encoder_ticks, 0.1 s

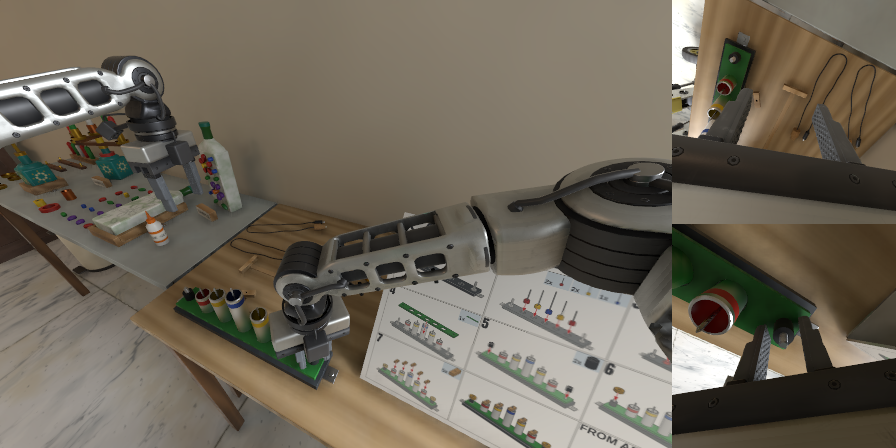R joints 97 -12 -111 92 -83 68 64, 304 125 822, 0 0 -100, 61 -79 0, 31. L joints 123 69 -114 82 -80 99 104, 440 460 1009, 0 0 -100, 100 6 0, 64. Torso joints 355. Base. Camera 124 27 1245, 78 25 -58, 30 -95 0
3155,1909,787,3091,1102,2817,2772,31,3452,2837,750,2979,1140,3171,3232,64,355,0,0,2048

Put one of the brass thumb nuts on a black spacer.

3157,1911,790,3093,1104,2819,2772,31,3452,2837,750,2979,1140,3171,3232,64,355,0,0,2048
